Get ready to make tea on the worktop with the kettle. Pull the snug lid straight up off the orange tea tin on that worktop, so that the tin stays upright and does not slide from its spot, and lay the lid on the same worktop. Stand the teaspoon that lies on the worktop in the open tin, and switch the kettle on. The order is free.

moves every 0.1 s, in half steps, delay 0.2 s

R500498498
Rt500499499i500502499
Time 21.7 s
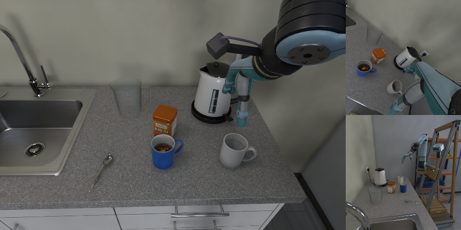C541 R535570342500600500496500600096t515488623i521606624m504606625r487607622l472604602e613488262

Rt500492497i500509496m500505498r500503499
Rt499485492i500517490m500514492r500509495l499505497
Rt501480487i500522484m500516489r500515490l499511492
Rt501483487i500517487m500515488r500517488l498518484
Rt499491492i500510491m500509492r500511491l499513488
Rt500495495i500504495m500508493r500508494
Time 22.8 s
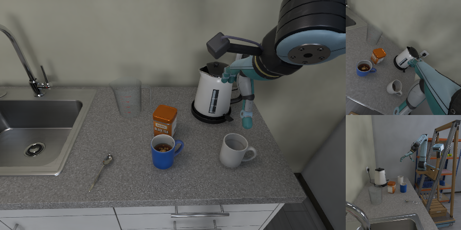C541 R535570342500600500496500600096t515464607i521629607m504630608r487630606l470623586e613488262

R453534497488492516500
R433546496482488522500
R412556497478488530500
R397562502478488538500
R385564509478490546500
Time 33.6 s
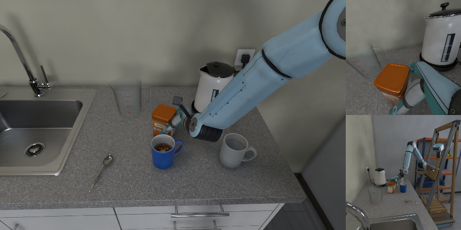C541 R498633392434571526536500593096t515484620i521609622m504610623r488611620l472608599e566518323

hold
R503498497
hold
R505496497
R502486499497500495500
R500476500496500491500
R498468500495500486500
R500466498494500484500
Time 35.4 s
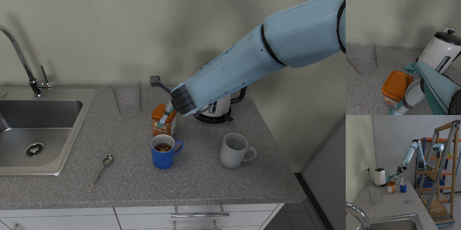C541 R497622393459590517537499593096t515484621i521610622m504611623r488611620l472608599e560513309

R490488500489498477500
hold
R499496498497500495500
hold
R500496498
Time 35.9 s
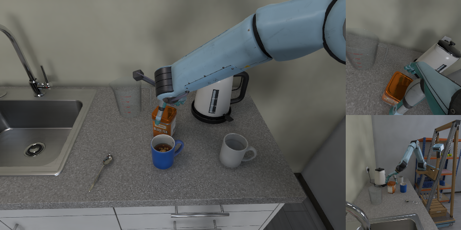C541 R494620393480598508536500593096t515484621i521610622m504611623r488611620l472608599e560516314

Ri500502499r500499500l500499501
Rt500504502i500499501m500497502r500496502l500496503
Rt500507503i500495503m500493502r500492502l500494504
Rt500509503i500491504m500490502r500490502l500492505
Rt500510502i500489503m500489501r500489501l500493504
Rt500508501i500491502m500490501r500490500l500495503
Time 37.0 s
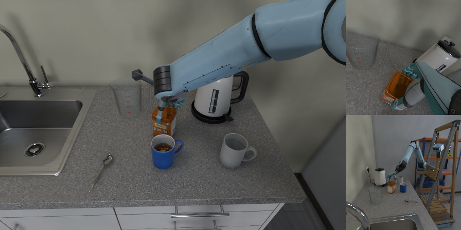C541 R494620393480598508536500593080t515497624i521593625m504592625r488591622l472593608e560516315

Rt500520502i499493501m500497500
Rt501532500i499487501m500494500
R500494498t501532499i499485500m500492499r500496500
R502490499t500530499i500484500
R502484499t500529499
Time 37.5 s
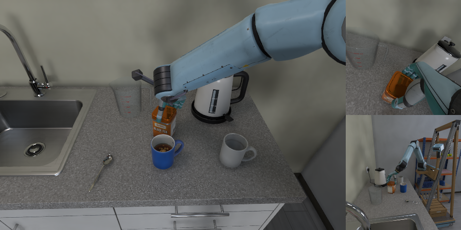C541 R494620393480598508536500593077t516500625i521592626m504591626r488589622l472589609e560516315

R502480499
R500476498
R500472498
R500468498
R502464499
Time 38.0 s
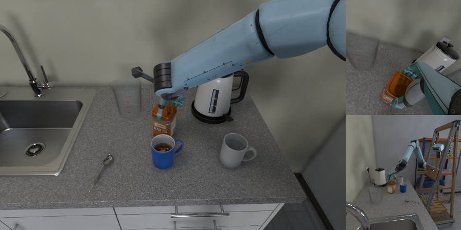C541 R494617393480598508536500593076t516501625i521592626m504591625r488589622l472589609e561515314

R502468499
R502478499
hold
hold
Rt499529498
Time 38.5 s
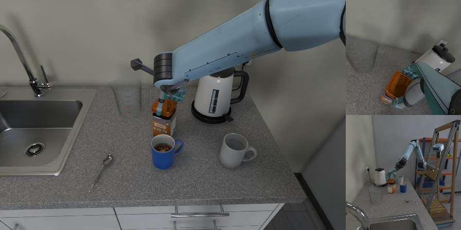C541 R494611393480598508536500593076t516501625i521592626m504591625r488589622l472589609e564513313

hold
R491498496500498500500e491502496
R453498491500488500500e479514501
R413498487500476500500e465526508
R384496484500468500500
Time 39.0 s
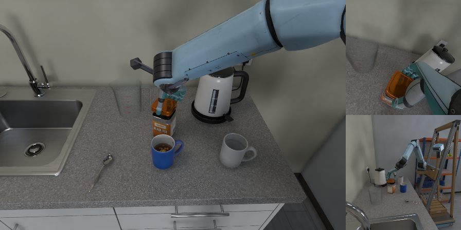C541 R493611393480598507536500593076t515501625i521592626m504591625r488589622l472589609e563513313

R374500484500466500500
R377514482502466500500
R386536485502466500500
R404566487501468502500
R422590489500470502500e449568525
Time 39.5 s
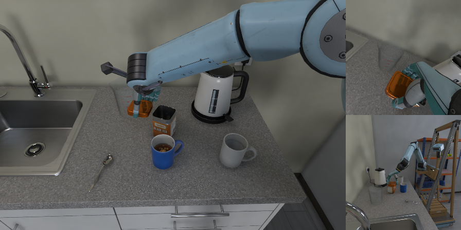C541 R470612390480598503515500599076t515501625i521592626m504591625r488589622l472589609e555520316

R438606491500474502500
R450610492500478502500
R468604494
R484592496502492500500
R495572497
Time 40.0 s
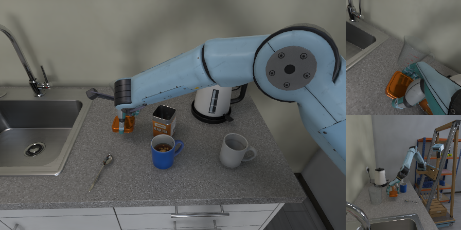C541 R456629388480598499497500600076t515501625i521592626m504591625r488589622l472589609e545534321

R499554496
R500530498
hold
hold
hold
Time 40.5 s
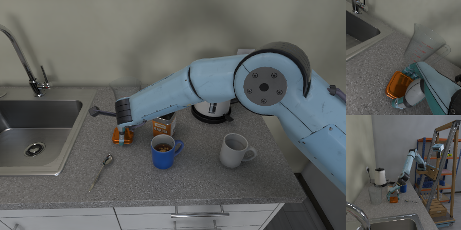C541 R454644387480598499493500600076t515501625i521592626m504591625r488589622l472589609e540542323

Rt499520500i500489500m501494499r500497500
Rt500506500i500497500m500498500r500499500
Rt500499500i500501500m500501500r500501500
Rl500501500
Ri500501500m500501500r500501500
Rt500500501i500501500m500501500r500502500l500502500
Rt500498500i500503500m500503500r500504500l500503499
Rt500494500i500505501m500508500r500509500l500507497
Ri500505500r500509500l500508497
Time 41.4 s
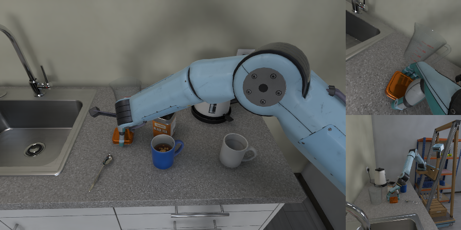C541 R454645387480598499493500600081t515498625i521593625m504593625r487591622l472591609e540542323

Rt500497500i500504500r500507500l500507497
R500492498l500505497
R500470498
R499442494500498502500e516470494
R497408479500488502500e532446487
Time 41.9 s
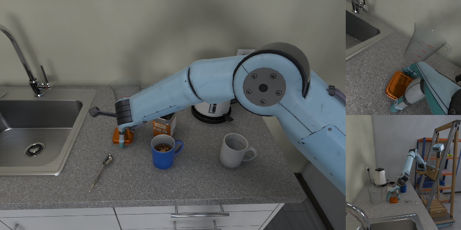C541 R454644387480598499493500600094t515492624i521601626m504601625r487602622l473599605e540542323

R494394464500478500500e541436485
R494416468500480500500
R497452479
hold
hold
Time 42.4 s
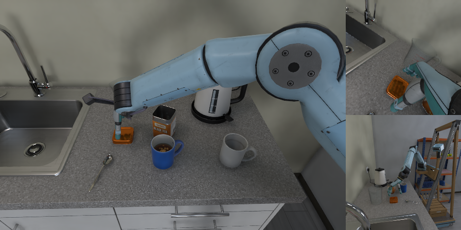C541 R453628383479598497484500599093t515492624i521601626m504601625r487602622l473598606e546533321

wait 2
Ri499501500m500499500
Rt500499499i498502499m500483497r500490500l499501500
Rt500497499i496503499m501455481r500466493l501480504
Rt500496499i495504498m502450463r502442467l505450492
Rt500496499i496505498m502464458r503452452l507443465
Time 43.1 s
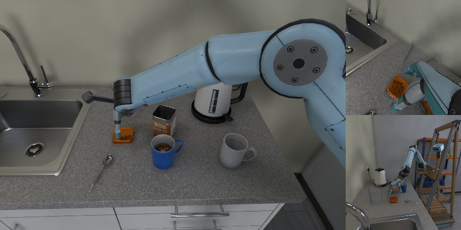C541 R453627383479598496483500599091t515492624i520601626m504596625r487600622l473598606e547532321

Rr502476455l503466453
Rr501496476l501491466
Rm500499494l500502485
Rm500500495r500500497l500501495
Rt500503501l501501497
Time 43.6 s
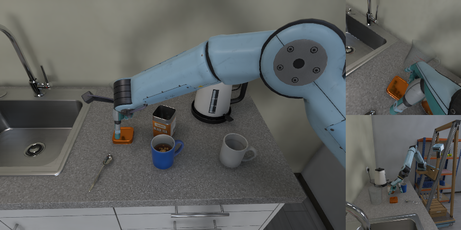C541 R453627383479598497483500599071t515488623i515605624m506543579r490540569l478538565e547532321

R497498485502490499500t500509501i500496501r500500499
R492498465503476497500t500512501i500493501
R487498445505462495500t500512500i500491501
R483498434506454493500t500510497i500491500
R480498429506452493500t500510491i500490497
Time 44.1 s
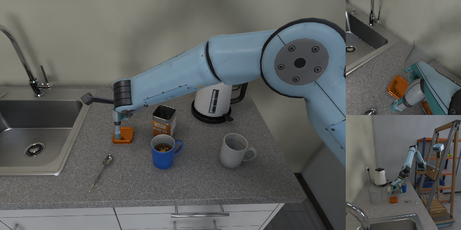C541 R452627381480598496478499598061t515496624i515601625m506543574r490540566l479539560e547531321

R482500430506452493500t500511485i500490491
R482500430506450493500t500509486i500490487
R482498432506450493500t501508491i501491486
R482498430506450493500t501509496i501491491e511494505
R480498429505450495500t501510498i501491496
